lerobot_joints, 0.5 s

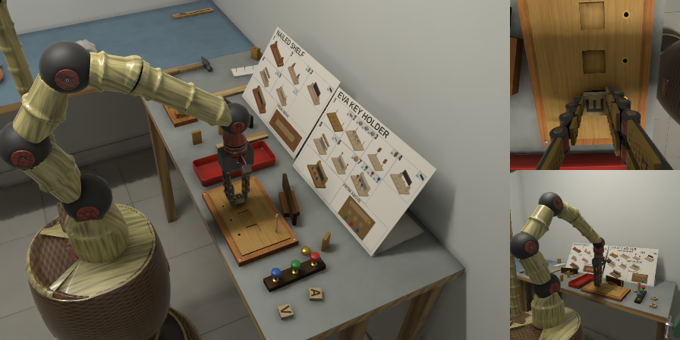R joints 8 -25 52 98 0 54 -99, 435 -57 59, 1 0 -100, -100 -1 -1, 31. Torso joints 104. Base. Camera 70 -986 1073, 30 67 -68, 91 -42 0
{"j1.pos": 8.3, "j2.pos": -24.9, "j3.pos": 52.5, "j4.pos": 98.4, "j5.pos": 0.3, "j6.pos": 53.5, "j7.pos": -98.9, "grip.pos": 23, "t1.pos": 104.4, "forward.pos": 0.0, "left.pos": 0.0, "turn_left.pos": 0.0}

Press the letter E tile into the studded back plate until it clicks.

{"j1.pos": 8.1, "j2.pos": -24.6, "j3.pos": 53.1, "j4.pos": 98.7, "j5.pos": 0.3, "j6.pos": 52.4, "j7.pos": -98.7, "grip.pos": 0, "t1.pos": 104.5, "forward.pos": 0.0, "left.pos": 0.0, "turn_left.pos": 0.0}
